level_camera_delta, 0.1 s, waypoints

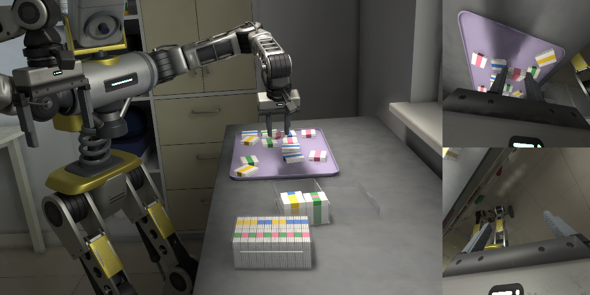R -312 210 770, 0 100 0, -57 0 -82, 110. L 131 381 1202, 0 94 34, -100 0 -2, 38. Base. Camera 518, -3 33 94, 100 8 0

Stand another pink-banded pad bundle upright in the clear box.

R500500501 L510487462473499499499 B500500500
